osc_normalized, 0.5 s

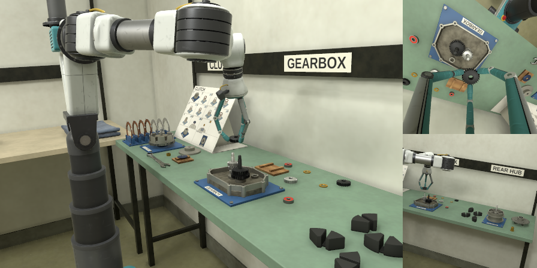R 451 -234 154, 12 15 -98, 0 99 15, 40, tips 0 -24 198, 24 14 199, -24 14 199. Base. Camera -118 -1145 416, 43 88 -22, 89 -45 -6

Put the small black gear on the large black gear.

[-0.100, -0.232, -0.129, -0.143, 0.112, 0.079, 0.72, 0.000, 0.000, 0.000, -0.005, 0.007, -0.006, 0.000, 0.000, 0.000, 0.000, 0.000, 0.000]
